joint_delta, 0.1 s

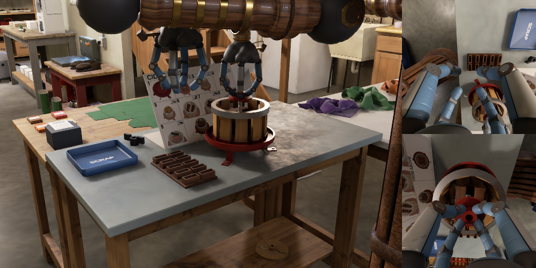R joints 27 87 -91 110 87 -90 -52, 592 4 229, 0 0 -100, -71 70 0, 28, tips 0 -23 177, 24 0 177, 0 24 177, -24 0 177. L joints 75 94 -80 132 99 -95 -82, 495 338 329, 0 0 -100, 76 65 0, 55, tips 0 37 179, 38 0 179, 0 -38 178, -38 0 178. Torso joints 401. Camera -432 1005 605, 73 -58 -35, -63 -78 -1

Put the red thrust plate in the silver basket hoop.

R499498499499498501500485t500513493i481498489m500479488r522500488 Lt500500500i500500500m500500500r501500500
